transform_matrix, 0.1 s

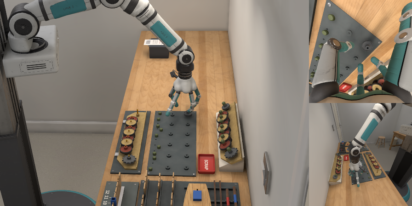R 688 -33 65, -1 0 -100, 84 -55 -1, 61, tips 0 -39 146, 112 -36 129, 22 32 146, -23 31 146, -113 -37 129. Base. Camera 293 -1779 1173, 12 84 -52, 99 -17 -4
matrix: 0.547 0.837 -0.010 0.688 0.837 -0.547 -0.003 -0.033 -0.007 -0.007 -1.000 0.065; gripper: 0.061; thumb: 0.000 -0.039 0.146; index: 0.112 -0.036 0.129; middle: 0.022 0.032 0.146; ring: -0.023 0.031 0.146; little: -0.113 -0.037 0.129
base: 0.000 0.000 0.000

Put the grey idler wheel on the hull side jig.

matrix: 0.533 0.846 -0.001 0.704 0.846 -0.533 0.003 -0.018 0.002 -0.002 -1.000 0.048; little: -0.112 -0.036 0.130
